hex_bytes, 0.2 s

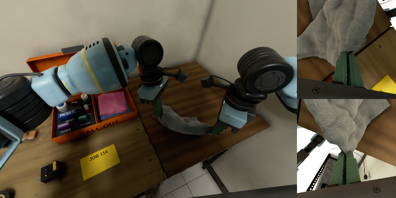R 207 364 197, -6 100 -7, 52 9 85, 2. L 37 376 278, 20 96 -18, -46 -7 -88, 2. Base. Head -6 49. Camera 1308, 0 75 66, 100 0 0

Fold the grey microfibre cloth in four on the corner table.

76687C70585182F6CEF8A8E189772A82186F6ACF8D800800800800800
